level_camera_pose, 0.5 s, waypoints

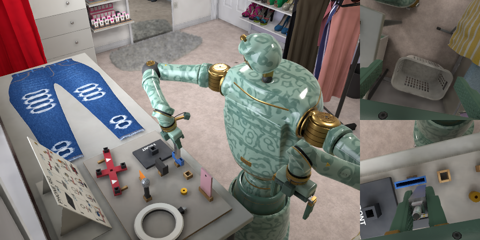R -34 972 1078, 24 96 16, 57 -1 -82, 19. L 327 858 664, 0 100 0, 66 0 -75, 110. Base. Camera 1144, -1 61 79, 100 2 0
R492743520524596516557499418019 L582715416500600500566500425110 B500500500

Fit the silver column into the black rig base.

R463744545524596517558500419009
